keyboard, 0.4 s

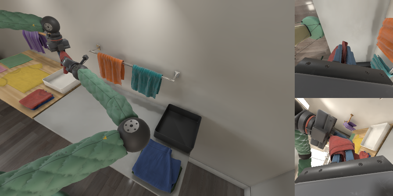R -468 484 788, -69 8 72, 53 74 42, 11. L -503 507 821, 6 100 -7, 73 0 69, 13. Base. Camera 1011, 6 70 71, 100 -9 0

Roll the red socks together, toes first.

R> d3 s3 L> x2
